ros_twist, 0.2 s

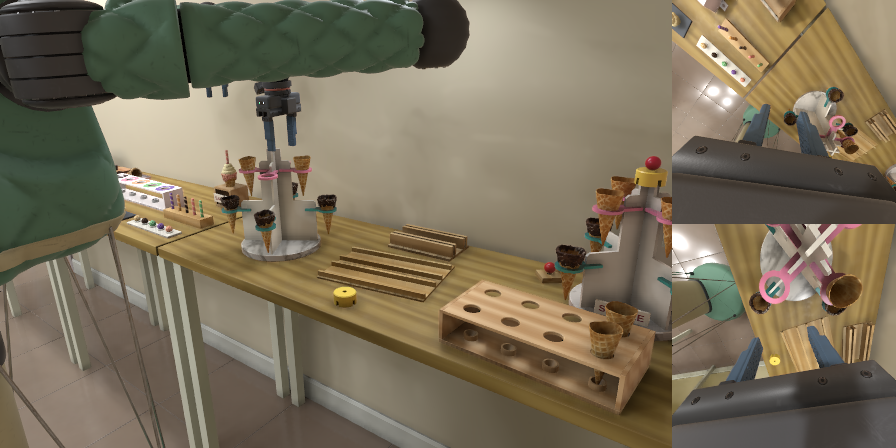R 627 42 319, 0 0 -100, 99 16 0, 64. L 672 412 424, -1 0 -100, 64 -77 -1, 39. Base. Camera -132 -1004 555, 63 71 -33, 74 -67 -4

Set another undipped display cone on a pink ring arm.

right_twist: {linear: {x: 0.003, y: -0.264, z: -0.054}, angular: {x: 0.00, y: 0.01, z: -0.30}}
right_gripper: {position: 0.064}
left_twist: {linear: {x: -0.003, y: 0.004, z: 0.000}, angular: {x: 0.00, y: 0.00, z: 0.00}}
left_gripper: {position: 0.039}
cmd_vel: {linear: {x: 0.000, y: 0.000}, angular: {z: 0.00}}
